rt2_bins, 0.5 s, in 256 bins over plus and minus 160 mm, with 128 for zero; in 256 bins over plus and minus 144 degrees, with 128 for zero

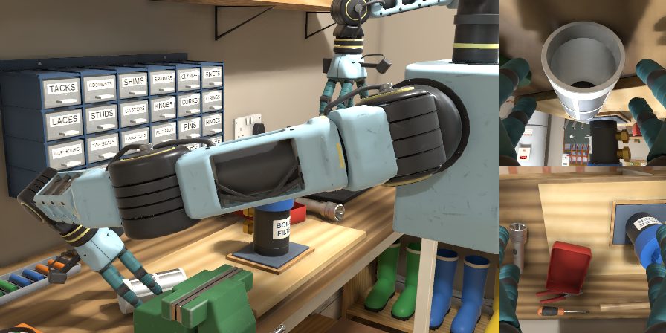R 351 -214 294, 0 0 -100, 0 100 0, 112, tips 19 -66 131, 19 66 131, -19 66 131, -19 -66 131. L 511 230 46, -27 -54 -80, 90 -44 0, 83, tips 19 49 131, 19 -50 131, -19 -50 131, -19 50 131. Base. Camera -144 830 474, 56 -79 -24, -82 -58 1

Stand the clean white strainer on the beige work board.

0 128 128 128 128 128 128 0 128 128 128 128 128 128 128 128 128 128 128 128 128 128 124 128 128 128 77 128 125 128 128 132 128 128 132 128 128 124 128 128 128 128
